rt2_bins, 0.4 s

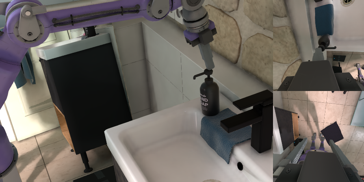R 413 20 349, 0 0 -100, 0 -100 0, 80. L 51 863 129, 1 26 -97, 0 -97 -26, 0. Camera 925 317 704, -80 28 -53, 39 91 -11

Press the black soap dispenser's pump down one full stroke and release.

0 128 128 128 128 128 128 0 128 128 121 128 128 128 253
